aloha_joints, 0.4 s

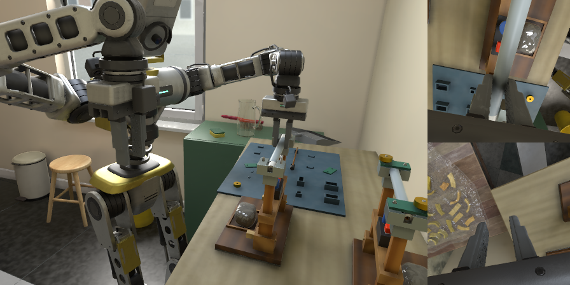R joints 139 61 -117 98 -66 104 -157, 403 -330 341, 0 0 -100, -20 98 0, 29. L joints 108 28 -96 88 -74 93 -13, 470 105 255, 0 0 -100, -95 -30 0, 18. Torso joints 465. Base. Camera 790 -615 532, -57 75 -34, 79 61 2
[1.888, 0.484, -1.674, 1.534, -1.292, 1.631, -0.223, 0.16, 2.420, 1.056, -2.035, 1.707, -1.144, 1.808, -2.739, 0.27, 0.465, 0.000, 0.000, 0.000]

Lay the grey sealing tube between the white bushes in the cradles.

[1.888, 0.484, -1.675, 1.535, -1.291, 1.631, -0.222, 0.30, 2.420, 1.056, -2.035, 1.707, -1.144, 1.808, -2.739, 0.27, 0.465, 0.000, 0.000, 0.000]
